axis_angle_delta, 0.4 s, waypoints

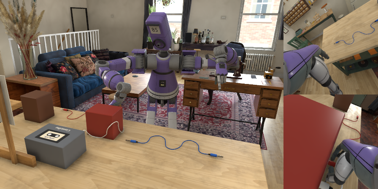R 551 -289 32, 31 18 -93, -25 -93 -26, 10, tips 15 29 106, 18 63 108, 7 45 64, -10 42 57. L 400 347 242, 0 0 -100, -100 0 0, 72, tips 15 12 123, 15 -105 124, 6 -43 75, -10 -40 66. Base. Camera 1744 34 646, -94 -11 -34, -12 99 0

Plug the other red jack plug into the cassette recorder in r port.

right position: -3.7 -1.6 6.3; rotation: -0.15 0.14 0.98 21.6; gripper: 1.3; thumb: 0.2 -0.3 0.1; index: -0.1 0.4 0.0; middle: 0.0 -0.1 0.9; ring: 0.0 -0.2 0.9
left position: 0.0 0.0 0.0; gripper: 7.1; thumb: 0.0 0.0 0.0; index: 0.1 0.0 0.0; middle: 0.0 0.0 0.0; ring: 0.0 0.0 0.0
base: 0.0 0.0 0.0
